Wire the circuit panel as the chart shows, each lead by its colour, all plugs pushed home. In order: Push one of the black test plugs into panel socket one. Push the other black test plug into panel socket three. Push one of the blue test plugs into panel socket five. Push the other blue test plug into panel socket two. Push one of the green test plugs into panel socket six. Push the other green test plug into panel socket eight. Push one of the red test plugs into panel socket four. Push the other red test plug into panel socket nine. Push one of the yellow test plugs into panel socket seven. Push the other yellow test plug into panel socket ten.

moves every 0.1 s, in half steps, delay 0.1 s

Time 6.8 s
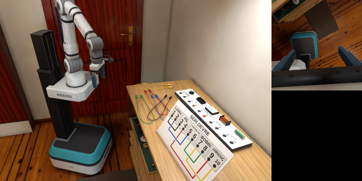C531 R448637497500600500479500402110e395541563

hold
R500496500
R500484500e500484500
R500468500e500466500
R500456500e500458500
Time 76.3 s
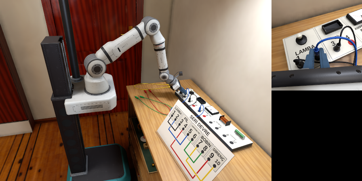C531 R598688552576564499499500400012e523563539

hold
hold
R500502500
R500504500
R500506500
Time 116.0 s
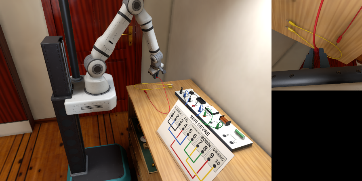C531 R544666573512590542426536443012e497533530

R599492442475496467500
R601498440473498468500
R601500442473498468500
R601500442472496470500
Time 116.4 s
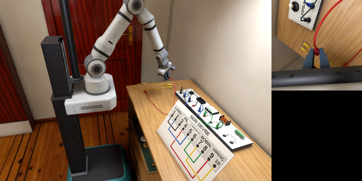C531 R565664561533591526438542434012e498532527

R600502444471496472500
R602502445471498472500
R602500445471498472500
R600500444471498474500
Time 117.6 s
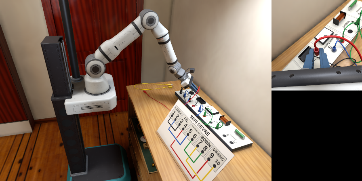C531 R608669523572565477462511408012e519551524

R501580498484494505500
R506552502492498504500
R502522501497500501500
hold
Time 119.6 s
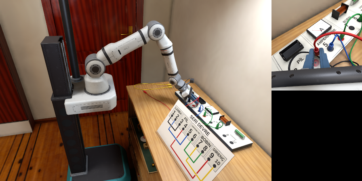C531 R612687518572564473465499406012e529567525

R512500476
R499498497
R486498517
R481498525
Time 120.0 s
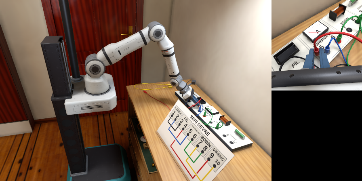C531 R613688516571564473465499406012e530567522

R483498526
R481498525
R481498525
R489498515
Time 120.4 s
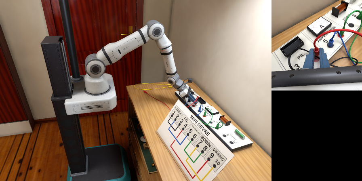C531 R609688521572564473465499406012e528566526

hold
hold
R500500500
hold
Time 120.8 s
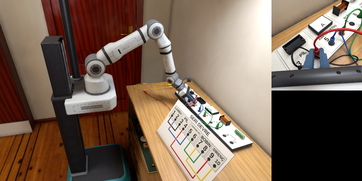C531 R608687523572564473465499406012e528565528

R500502500
R500504500
R500504500
R500504500
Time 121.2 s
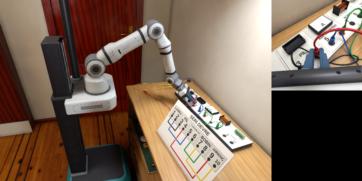C531 R608688523572564473465499406012e528566528

R500506500
R500508500
hold
R500502500
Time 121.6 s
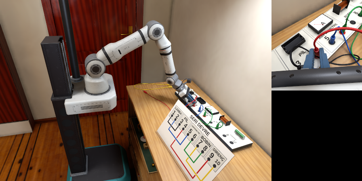C531 R608689523572564473465499406012e528567528

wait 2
R500494500
R498486499
R497488503
R492498504
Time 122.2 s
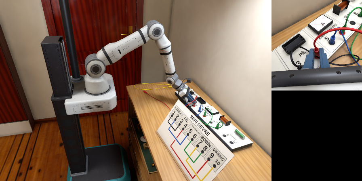C531 R608688523572564473465499406012e528566528

R486502504
R480502504
R475504507
R479504508
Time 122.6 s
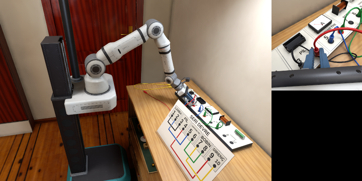C531 R605687523572564473465499406012e527565529

R482498511
R483498520
R486500525
R486500525
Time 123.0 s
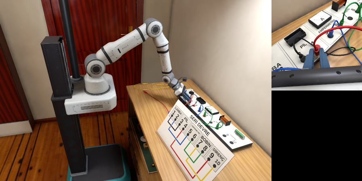C531 R601688526572564473465499406012e526564531

R486500525
R488500524
R497500503
R507498483
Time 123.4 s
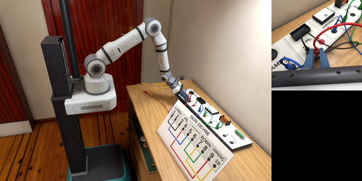C531 R598688531572564473465499406012e524564535

R512498475
R512498475
R512498476
R512496476
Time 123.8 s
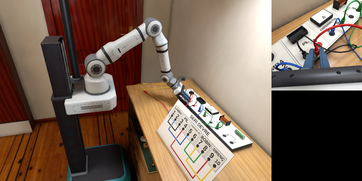C531 R600688527572564473465499406012e525564532

R518498483
R526498490
R528500492
R528500492
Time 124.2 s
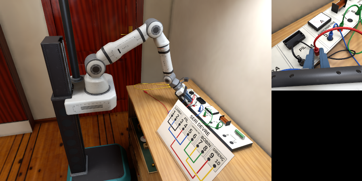C531 R604688523571564473465499406012e527564529

hold
R504498499
hold
hold
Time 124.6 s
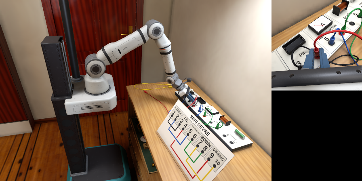C531 R608688523571564473465499406012e528565528

hold
R500502500
R500504500
R500506500
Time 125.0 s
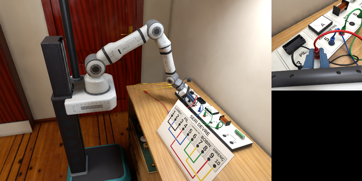C531 R608688523572564473465499406012e528566528

R500506500
R500506500
R500506500
hold
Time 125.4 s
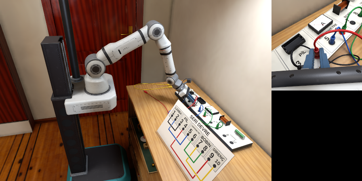C531 R608689523572564473465499406012e528567528

hold
hold
hold
R500494500
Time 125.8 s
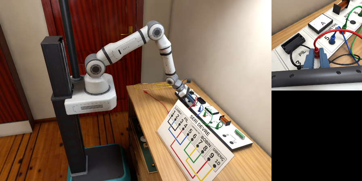C531 R608689523572564473465499406012e529567528

R500486500
R510488503
R517496507
R522502509
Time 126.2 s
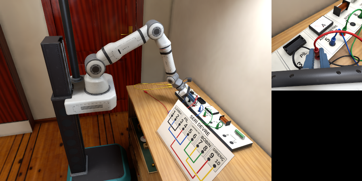C531 R609687523572564473465499406012e528566528

R521502507
R517498493
R514498477
R512498468
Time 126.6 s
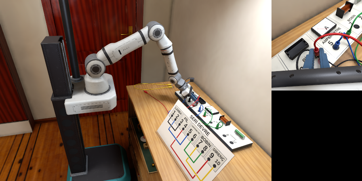C531 R613688523571564473465499406012e529568528

R513500466
R513500466
R507502471
R499500491
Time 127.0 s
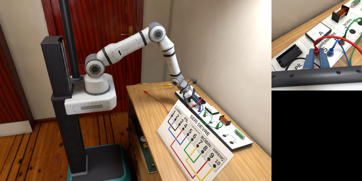C531 R616688516572564473465499406012e530568523

R487498515
R481498527
R482498530
R483498526
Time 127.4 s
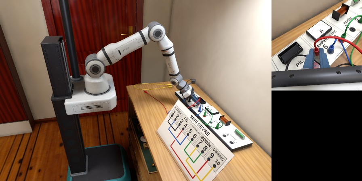C531 R614688519572564473465499406012e530568524

R482498524
R477500513
R476500503
R484500499
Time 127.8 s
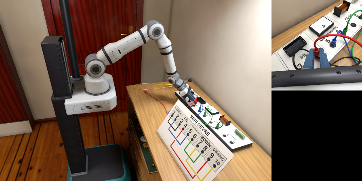C531 R609688523572564473465499406012e528566528

hold
hold
hold
R500502500
R500504500
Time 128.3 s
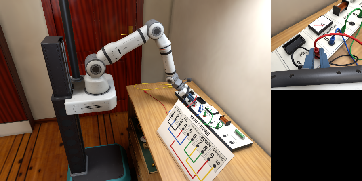C531 R608688523572564473465499406012e528566528

R500504500
R500506500
R500508500
R500508500
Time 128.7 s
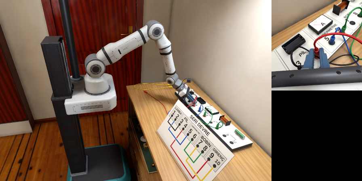C531 R608689523572564473465499406012e528566528

hold
hold
hold
R500492500
R500484500
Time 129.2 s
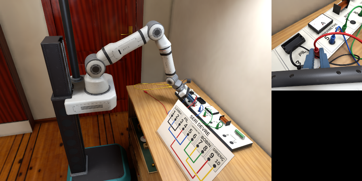C531 R608689523572564473465499406012e529567528

R499480502
R500482506
R502490513
R503500518
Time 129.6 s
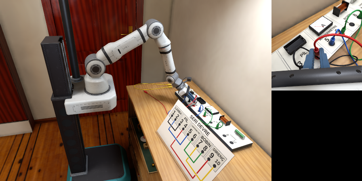C531 R608686523571564473465499406012e527564528

R502510513
R503514505
R502510501
R501506498
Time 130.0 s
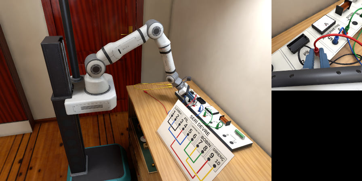C531 R609688526571564473465499406012e527566530

R502502492
R504500482
R505500478
R507500477
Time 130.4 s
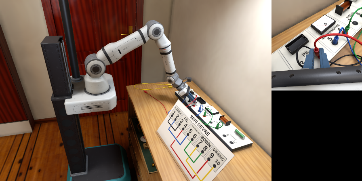C531 R609688524572564473465499406012e528567529

R507500479
R504508476
R507504477
R504500480
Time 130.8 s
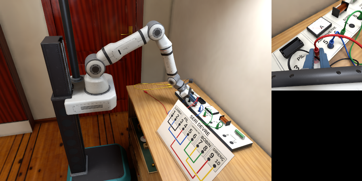C531 R611688520572564473465500406012e529567526

R504500489
hold
hold
R496492501
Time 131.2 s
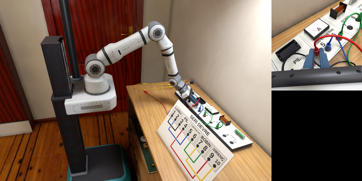C531 R612688517571564473465499406012e529567524

R490482505
R488480517
R488488525
R490498530
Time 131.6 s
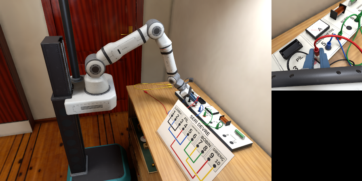C531 R610685519572564473465499406012e528564525

R491504529
R494510519
R497516510
R501514504
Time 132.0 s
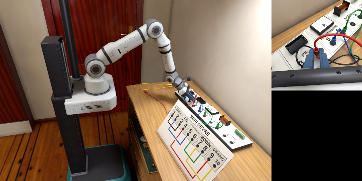C531 R608687524571564473465499406012e527565529

R504508501
R506502496
R507500490
R509500484
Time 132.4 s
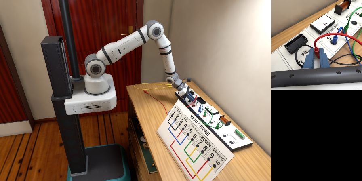C531 R609688524572564473465499406012e528566529

R507500483
R506500483
R506500483
R506500483
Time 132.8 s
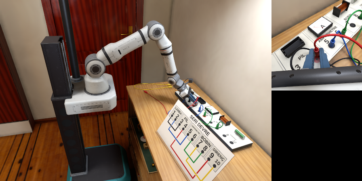C531 R610688521572564473465499406012e529567527

R503502484
R501508490
hold
hold
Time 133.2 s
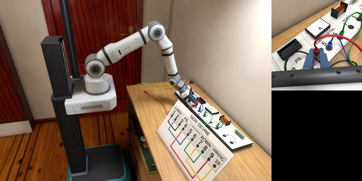C531 R611688518572564473465500406012e529567525

hold
R496490499
R494482500
R489482509
R486488517
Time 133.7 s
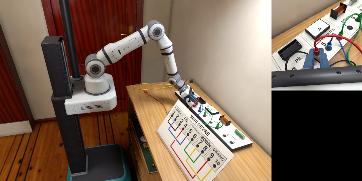C531 R611686518572564473465499406012e528565525

R489496522
R491506520
R494512511
R499514502
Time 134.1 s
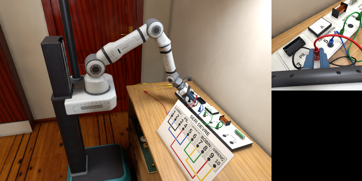C531 R608686522571564473465499406012e527564527

R500512500
R500510500
R500508500
R500508500
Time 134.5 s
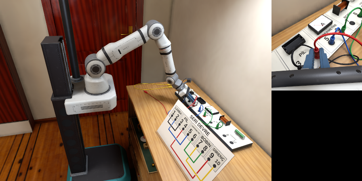C531 R608688522572564473465499406012e528566528

hold
hold
hold
R498508499
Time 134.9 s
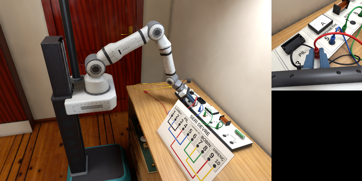C531 R608689522572564473465499406012e529567528

R498514499
R498518499
R498520499
R498520499
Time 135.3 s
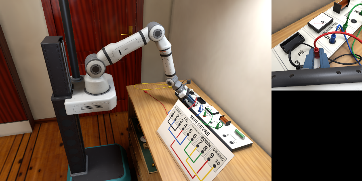C531 R608691522572563473465500406012e529569528

R498524499
R498524499
R498520499
R498518499
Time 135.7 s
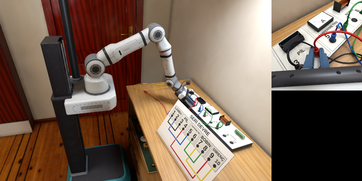C531 R608693523573563472465500406012e530571529

hold
R498514499
R498510499
R498508499
hold
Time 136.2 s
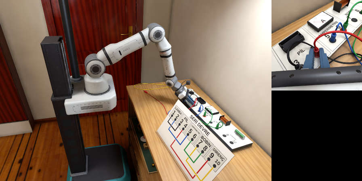C531 R608693523573563472465500406012e530571529

hold
R498506499
R498504499501500504520
hold
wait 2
